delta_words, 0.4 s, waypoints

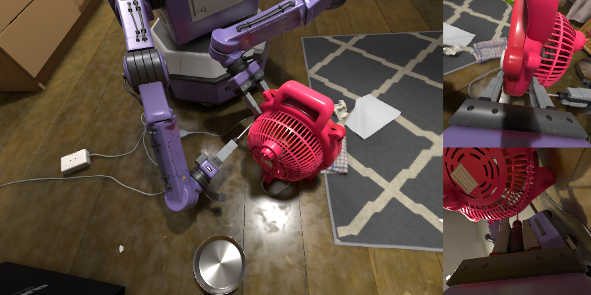R -29 575 337, 68 -1 73, -30 91 29, 25. L 78 518 448, 53 67 -52, -70 -1 -71, 54. Camera 720, -9 86 50, 99 10 0

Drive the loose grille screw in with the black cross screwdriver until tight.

R right 7 away 7 tipnear 1 tipright 1 close 25 L right 0 tipaway 0 close 40
